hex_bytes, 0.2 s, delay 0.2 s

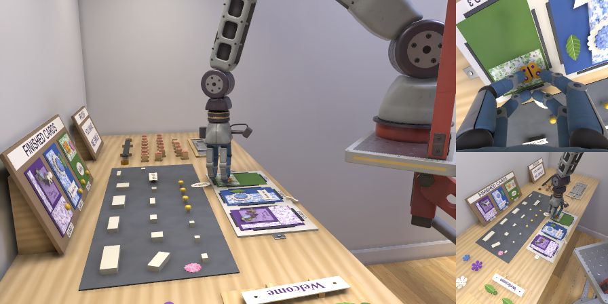R -23 327 1039, 1 100 0, -14 0 -99, 23, tips 18 -18 147, 18 21 147, -18 7 143, -18 -8 144. Base. Camera 351, 0 24 97, 100 0 0

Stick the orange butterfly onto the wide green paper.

8018018247F580981FF05800800800800800800800800800800800800800800800
